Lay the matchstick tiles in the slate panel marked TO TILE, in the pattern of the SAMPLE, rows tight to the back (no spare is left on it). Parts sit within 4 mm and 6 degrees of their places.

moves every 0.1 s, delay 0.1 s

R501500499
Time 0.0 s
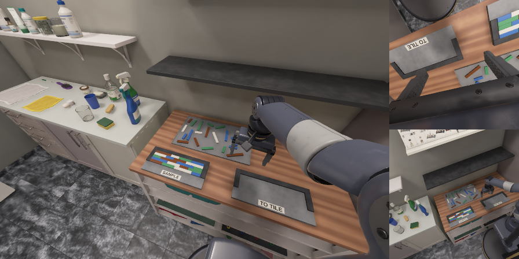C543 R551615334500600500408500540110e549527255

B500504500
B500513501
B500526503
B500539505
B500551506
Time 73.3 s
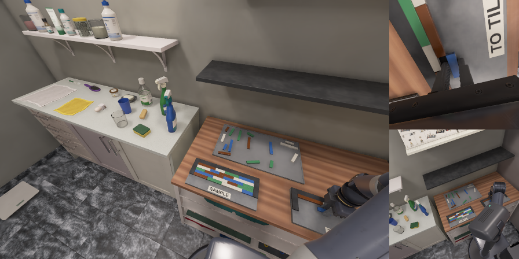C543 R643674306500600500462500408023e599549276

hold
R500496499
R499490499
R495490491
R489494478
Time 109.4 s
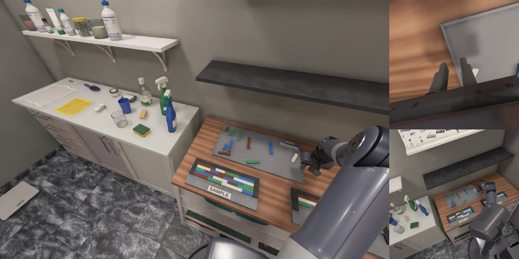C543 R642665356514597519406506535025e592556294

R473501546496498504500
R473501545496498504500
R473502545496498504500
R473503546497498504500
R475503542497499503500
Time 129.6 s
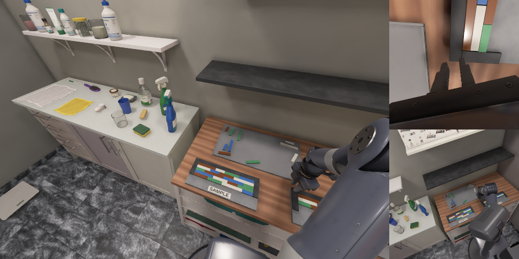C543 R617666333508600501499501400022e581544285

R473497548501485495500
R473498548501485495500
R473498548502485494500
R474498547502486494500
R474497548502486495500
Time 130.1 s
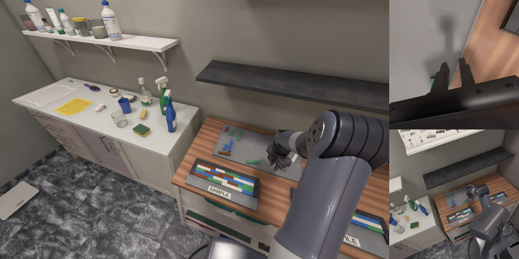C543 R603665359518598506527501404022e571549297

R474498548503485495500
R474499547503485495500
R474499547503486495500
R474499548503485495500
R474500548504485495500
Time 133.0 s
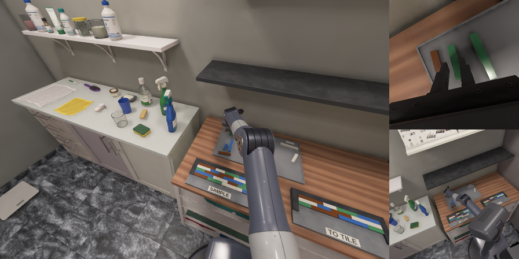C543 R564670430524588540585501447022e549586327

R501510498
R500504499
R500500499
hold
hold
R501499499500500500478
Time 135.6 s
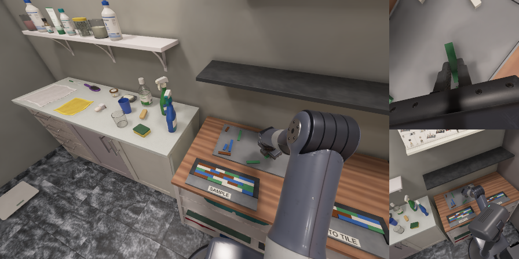C543 R608665372541589522545501411015e566553304

R532498456500512500500
R533498455499512500500
R533499456499512500500
R533500456500512500500
R532499457500512500500
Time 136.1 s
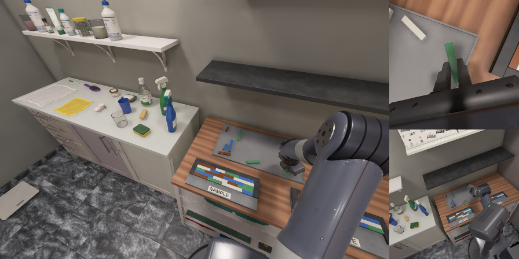C543 R626665349545589512524501403015e574548295

R532499456500512500500
R532500456500512499500
R533501456500512499500
R532501457499512500500
R532501457499512500500
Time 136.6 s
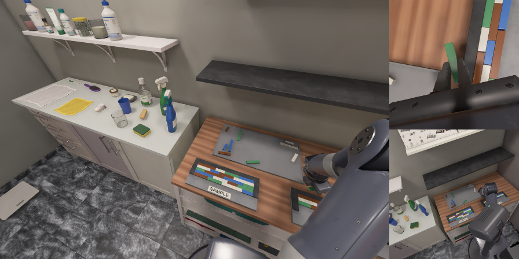C543 R643665325547588501501501400015e583546286

R531501457500511500500
R532502456500512499500
R532502457500512499500
R533502456499512500500
R532502457500512500500
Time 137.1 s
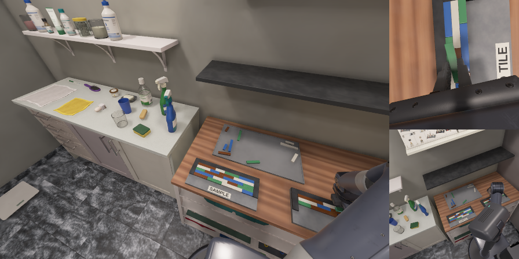C543 R661666302546588491479501402015e593547278

R530503458500511500500
R528504462500510499500
R520503472499508499500
R509501488
hold
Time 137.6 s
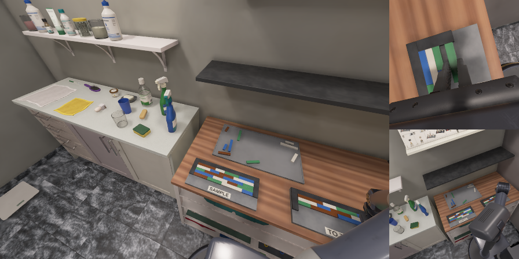C543 R675668284543588483462500407015e603550270

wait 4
R499500500
hold
R499500500
hold
hold
R499504500501500500500
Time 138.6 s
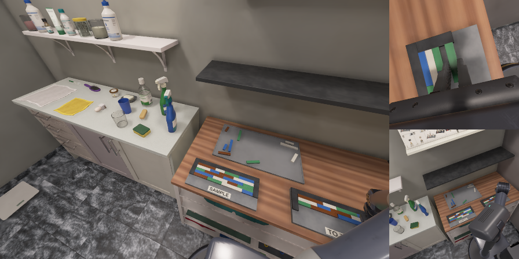C543 R675668284544588482462500407015e603550270

R499508500
R500509500
R501507500
R502504499
R502501498
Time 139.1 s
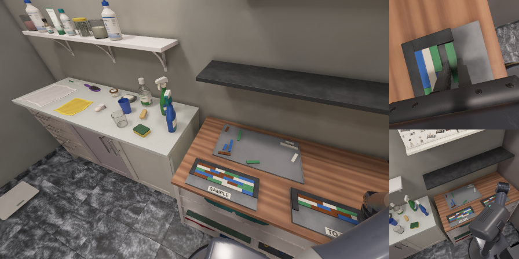C543 R675672284544588483462501407015e605552271

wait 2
R500500500
hold
R500500500500500500510
R500500500500500500507
hold
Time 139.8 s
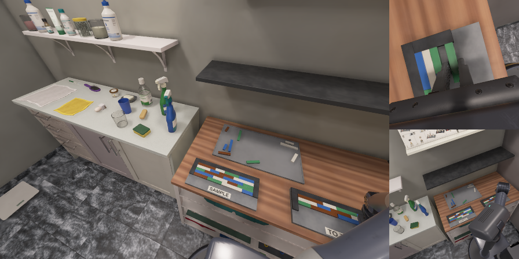C543 R676672284544588483462501407023e606553271

hold
R499498499
R499493499
R498489497501500500500
R497491483
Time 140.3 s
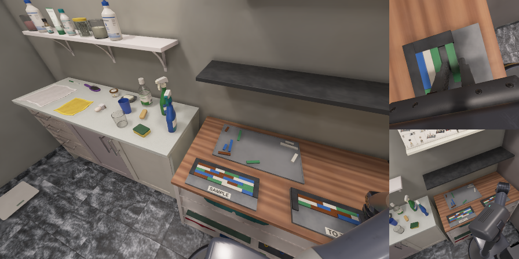C543 R676671284543588483462501407022e605552271

R496497471
R497505477
R500508494
R504506508
R507502514
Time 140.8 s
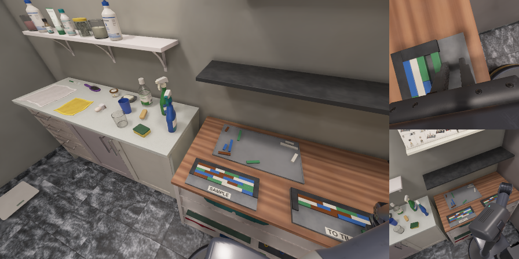C543 R675672276543589484462501407022e605550266

R505500511
hold
hold
R497494494
R493489491500499500500
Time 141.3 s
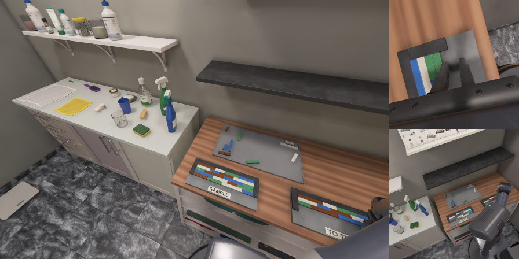C543 R677672280543589484462501407022e606552268

R484490506500496500500
R476493527500492500500
R470495540500490499500
R467496544500489499500
R467497544500489500500
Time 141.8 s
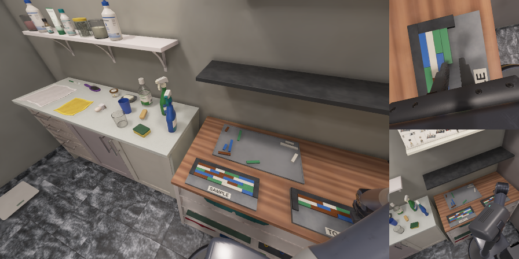C543 R666668290546588489474501404022e599547271

R467497544500489500500
R466497544500489500500
R467497544500489499500
R468498543500489499500
R467498544500489500500
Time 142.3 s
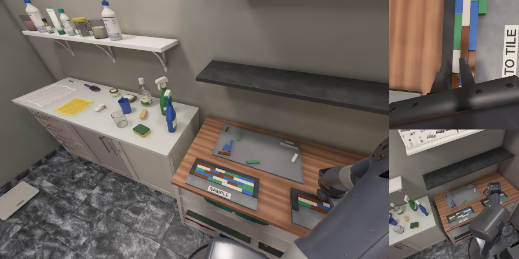C543 R648666314548587498494501400022e588545281

R467498544500489500500
R467498544501489500500
R467498545501488500500
R468498543500489500500
R467499544500489500500
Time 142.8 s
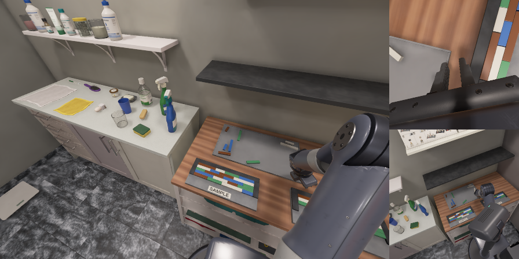C543 R630665338548587508515501401022e578545290

R467499544501489500500
R468498544501488499500
R468498544501488499500
R467499544501489500500
R467499543500489500500
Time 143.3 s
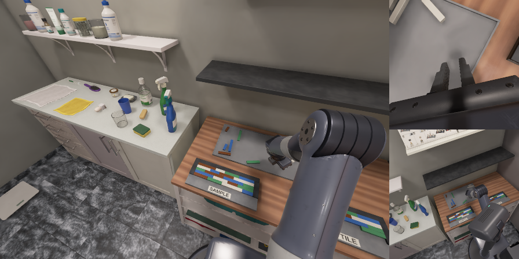C543 R612665362547586519536501407022e568549299

R467499544500488500500
R468499543501489500500
R468499543501489500500
R468499544501489500500
R468500544501489500500
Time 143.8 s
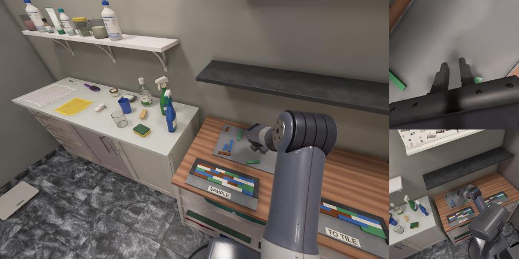C543 R594665386542586528554501416022e560556308

R468500543501488499500
R467500544501488499500
R468500543501489500500
R468500544501489500500
R468500542501489500500
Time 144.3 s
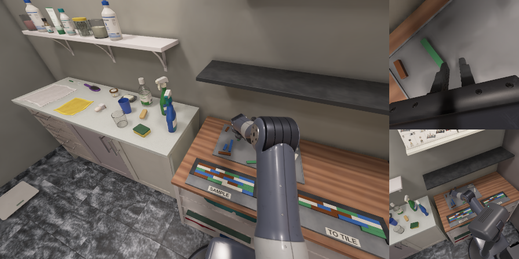C543 R576665411536586537571500429022e553567318

R467500543501488500500
R468500543501489500500
R471501539501490500500
R476501533501491500500
R486500519
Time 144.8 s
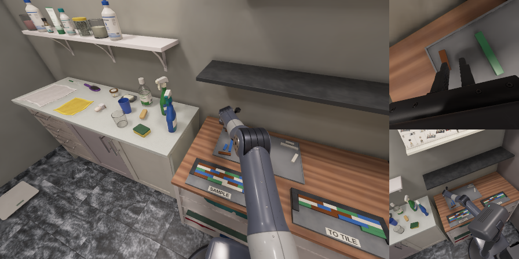C543 R559666433528585544584500445022e546585327

R496499506501498500500
hold
hold
hold
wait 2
R502499498
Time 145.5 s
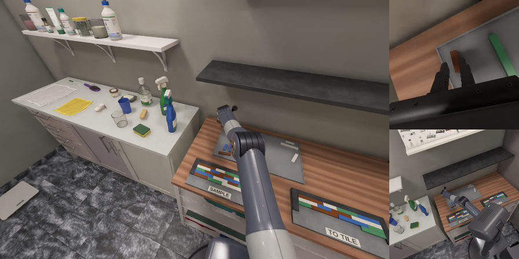C543 R556666437527585545585501448022e545592329

hold
hold
hold
R500506499
R500514499
R500517499
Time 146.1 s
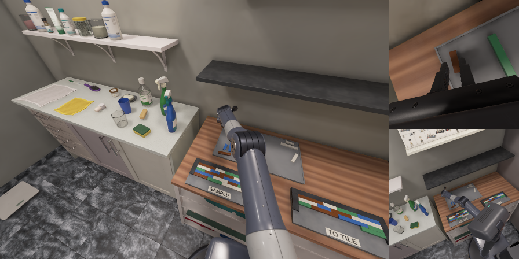C543 R557667437527585545585501448022e545592329

R500512499
R501507499
hold
hold
R500498498
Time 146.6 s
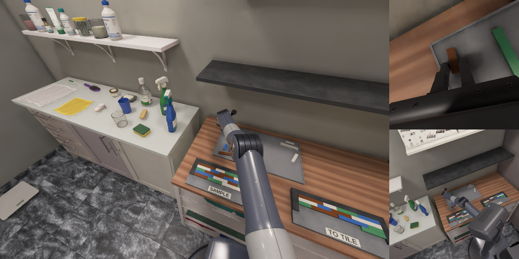C543 R557674437527585545585501448022e545595330

hold
hold
R501499499500500500478
hold
hold
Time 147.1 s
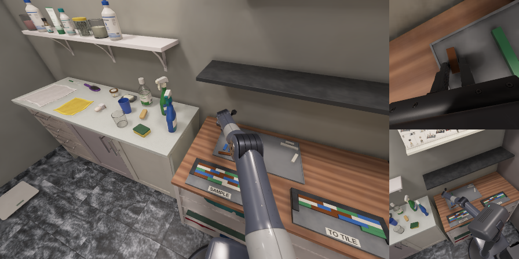C543 R557673437527585545585501448019e545595330

hold
R500498499
R500491499
R502484496501501500500
R512484482501505500500
